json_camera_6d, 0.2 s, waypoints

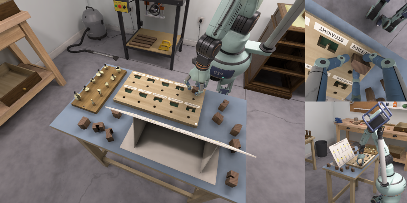R 223 -65 787, 1 61 80, 94 28 -22, 36, tips 0 -26 146, 23 13 147, -23 13 146. Base. Camera 612, -1 -61 -79
{"arm": {"position": [0.223, -0.065, 0.787], "rotation": [0.354, -0.747, 0.563, 0.935, 0.275, -0.224], "gripper": 0.036, "thumb": [0.000, -0.026, 0.146], "index": [0.023, 0.013, 0.147], "middle": [-0.023, 0.013, 0.146]}, "base": [0.000, 0.000, 0.000]}

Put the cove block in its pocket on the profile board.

{"arm": {"position": [0.223, -0.071, 0.778], "rotation": [0.353, -0.748, 0.562, 0.936, 0.282, -0.212], "gripper": 0.036, "thumb": [0.000, -0.026, 0.146], "index": [0.023, 0.013, 0.147], "middle": [-0.022, 0.012, 0.146]}, "base": [0.000, 0.000, 0.000]}
